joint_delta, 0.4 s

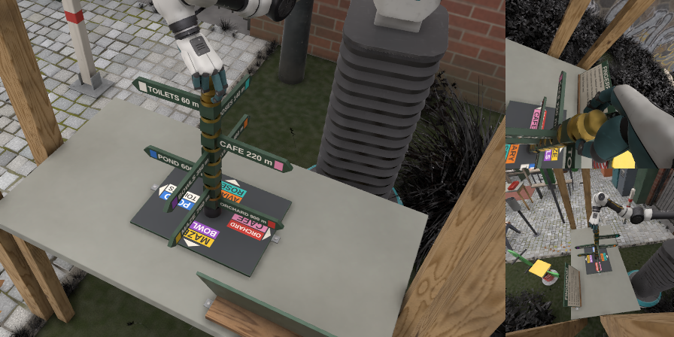R joints 75 28 43 46 -108 -64, 597 -413 463, 0 0 -100, 55 83 0, 39, tips 15 20 125, 23 74 126, 7 74 126, -10 40 66, -21 39 59. Torso joints 448. Base. Camera 1460 -90 1187, -66 -16 -73, -28 96 4

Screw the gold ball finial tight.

R374520725501545755483t501512498i500493499m499493498r500500498l500500499 B500500500
